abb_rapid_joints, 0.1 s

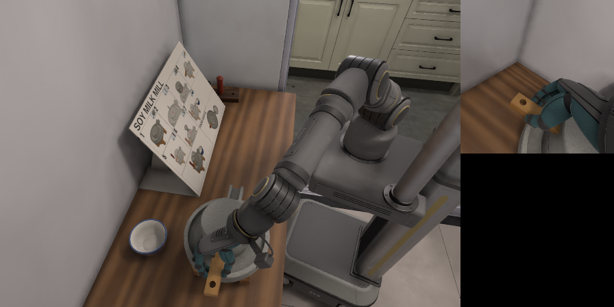R joints -62 42 18 67 -44 46 87, 281 578 162, -14 30 -94, 96 28 -5, 21, tips 12 22 104, 20 56 105, 5 56 105. Torso joints 506. Base. Camera 157 753 761, 29 -59 -75, -90 -43 -1
MoveAbsJ [-62.1,41.7,17.5,67.2,-44.1,45.7,86.8], vmax, fine, tool0;
g_MoveTo 20.9;
Set_thumb [11.9,22.1,104.0];
Set_index [19.7,55.6,105.5];
Set_middle [4.8,55.5,104.8];
Set_torso [506.2];
Set_base [0.0,0.0,0.0];

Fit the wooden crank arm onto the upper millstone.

MoveAbsJ [-61.3,40.1,17.4,69.9,-44.0,44.6,87.1], vmax, fine, tool0;
g_MoveTo 6.4;
Set_thumb [13.9,38.8,99.3];
Set_index [18.6,46.6,103.1];
Set_middle [4.6,47.1,101.8];
Set_base [0.1,-0.1,0.0];
